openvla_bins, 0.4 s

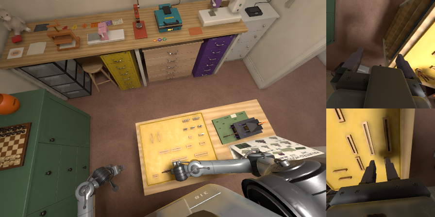R 90 402 812, 0 36 93, 21 91 -35, 28. L -308 415 797, 0 36 93, 89 -42 16, 93. Base. Head -23 69. Camera 1051, 0 -36 -93

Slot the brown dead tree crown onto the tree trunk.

86 156 139 128 128 128 77 128 128 128 128 128 128 254 128 128 128 128 128
